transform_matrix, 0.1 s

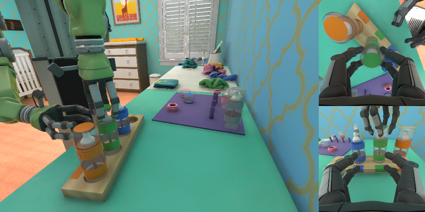R 449 81 96, 51 85 -14, 86 -51 0, 61, tips 19 -39 147, 18 38 146, -18 38 147, -18 -39 147. L 532 155 152, 0 -1 -100, -98 -22 0, 33, tips 19 24 145, 18 -25 145, -18 -25 146, -18 25 145. Base. Camera 925 160 322, -85 33 -40, 38 92 -5
right matrix: 0.074 0.859 0.506 0.449 0.117 -0.512 0.851 0.081 0.990 -0.004 -0.138 0.096; gripper: 0.061; thumb: 0.019 -0.039 0.147; index: 0.018 0.038 0.146; middle: -0.018 0.038 0.147; ring: -0.018 -0.039 0.147
left matrix: 0.217 -0.976 0.000 0.532 -0.976 -0.217 -0.009 0.155 0.009 0.002 -1.000 0.152; gripper: 0.033; thumb: 0.019 0.024 0.145; index: 0.018 -0.025 0.145; middle: -0.018 -0.025 0.146; ring: -0.018 0.025 0.145
base: 0.000 0.000 0.000

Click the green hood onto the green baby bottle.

right matrix: 0.074 0.859 0.506 0.449 0.117 -0.512 0.851 0.081 0.990 -0.003 -0.139 0.096; index: 0.018 0.039 0.146; ring: -0.018 -0.040 0.147
left matrix: 0.217 -0.976 0.001 0.532 -0.976 -0.217 -0.009 0.156 0.009 0.001 -1.000 0.146; gripper: 0.018; thumb: 0.018 0.000 0.136; index: 0.018 0.009 0.130; middle: -0.018 0.010 0.130; ring: -0.018 -0.009 0.130
